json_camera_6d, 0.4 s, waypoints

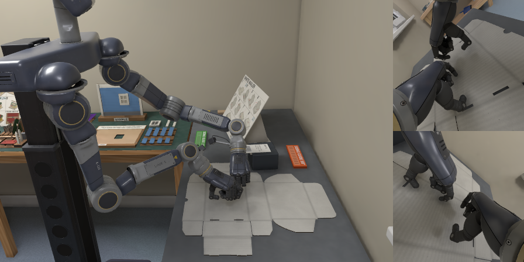R 107 250 1224, 13 92 38, 97 -4 -23, 30, tips 16 16 107, 16 78 107, 6 44 75, -10 40 66, -22 39 60. L 152 224 1316, 6 93 36, 7 -36 93, 38, tips 15 -12 114, 15 -86 118, 6 -44 74, -10 -40 66, -21 -39 60. Base. Camera 749, -5 -92 -40
{"right": {"position": [0.107, 0.250, 1.224], "rotation": [0.196, -0.401, 0.895, 0.972, -0.040, -0.231], "gripper": 0.030, "thumb": [0.016, 0.016, 0.107], "index": [0.016, 0.078, 0.107], "middle": [0.006, 0.044, 0.075], "ring": [-0.010, 0.040, 0.066], "little": [-0.022, 0.039, 0.060]}, "left": {"position": [0.152, 0.224, 1.316], "rotation": [-0.995, 0.032, 0.090, 0.072, -0.364, 0.929], "gripper": 0.038, "thumb": [0.015, -0.012, 0.114], "index": [0.015, -0.086, 0.118], "middle": [0.006, -0.044, 0.074], "ring": [-0.010, -0.040, 0.066], "little": [-0.021, -0.039, 0.060]}, "base": [0.000, 0.000, 0.000]}

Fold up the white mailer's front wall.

{"right": {"position": [0.114, 0.245, 1.221], "rotation": [0.146, -0.406, 0.902, 0.983, -0.039, -0.177], "gripper": 0.059, "thumb": [0.015, -0.007, 0.124], "index": [0.015, 0.100, 0.126], "middle": [0.007, 0.044, 0.074], "ring": [-0.010, 0.040, 0.067], "little": [-0.021, 0.040, 0.060]}, "left": {"position": [0.150, 0.223, 1.316], "rotation": [-0.996, 0.012, 0.090, 0.079, -0.387, 0.919], "gripper": 0.040, "thumb": [0.016, -0.012, 0.120], "index": [0.016, -0.091, 0.125], "middle": [0.006, -0.043, 0.074], "ring": [-0.010, -0.041, 0.066], "little": [-0.021, -0.039, 0.059]}, "base": [0.000, 0.000, 0.000]}
